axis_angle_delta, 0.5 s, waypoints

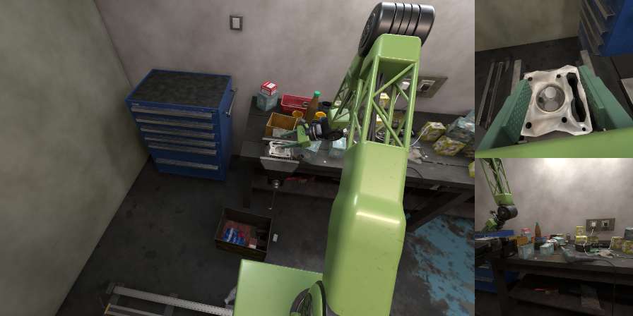R 799 106 246, 2 87 -50, 99 4 11, 64. Base. Camera 17 207 995, 64 11 -76, 17 -99 0

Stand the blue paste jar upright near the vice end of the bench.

position: 5.5 -4.3 1.0; rotation: -0.30 -0.86 0.41 34.6; gripper: 8.6
base: 0.0 0.0 0.0
